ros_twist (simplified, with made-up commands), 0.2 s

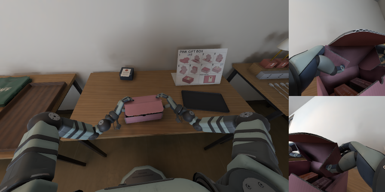R 516 -142 932, 31 89 -33, 68 3 73, 47, tips 13 10 105, 18 69 105, 3 70 105, -11 70 102. L 518 23 930, 33 -88 -34, -68 3 -73, 26, tips 14 -23 103, 18 -61 105, 4 -63 105, -10 -65 101. Base. Camera 132 -10 1454, 64 -7 -76, -11 -99 0

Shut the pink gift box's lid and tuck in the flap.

right_twist: {linear: {x: -0.006, y: -0.195, z: 0.018}, angular: {x: 0.00, y: 0.00, z: 0.00}}
right_gripper: {position: 0.045}
right_thumb: {thumb_x: -0.006, thumb_y: 0.001, thumb_z: -0.004}
right_index: {index_x: 0.000, index_y: -0.011, index_z: 0.000}
right_middle: {middle_x: 0.000, middle_y: -0.007, middle_z: 0.001}
right_ring: {ring_x: 0.000, ring_y: -0.011, ring_z: 0.000}
left_twist: {linear: {x: 0.000, y: 0.003, z: 0.015}, angular: {x: 0.00, y: 0.00, z: 0.00}}
left_gripper: {position: 0.000}
left_thumb: {thumb_x: 0.001, thumb_y: -0.033, thumb_z: -0.016}
left_index: {index_x: -0.002, index_y: 0.030, index_z: -0.011}
left_middle: {middle_x: 0.000, middle_y: 0.018, middle_z: -0.009}
left_ring: {ring_x: 0.000, ring_y: 0.008, ring_z: 0.001}
cmd_vel: {linear: {x: 0.000, y: 0.000}, angular: {z: 0.00}}
